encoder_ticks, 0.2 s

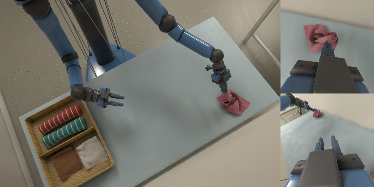R joints 5 9 112 55 -78 -50, 584 -82 231, 54 76 -37, 82 -58 0, 28. L joints 25 47 43 24 -50 -35, 787 473 118, 71 -1 -70, -1 -100 0, 2. Torso joints 672. Base. Camera 932 -107 1318, -29 12 -95, 49 87 -4
2108,2152,3320,2677,1159,1484,28,2336,2578,2540,2318,1479,1654,2,672,0,0,2048

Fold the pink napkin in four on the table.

2109,2152,3321,2677,1159,1484,28,2335,2569,2569,2311,1464,1668,0,672,0,0,2048
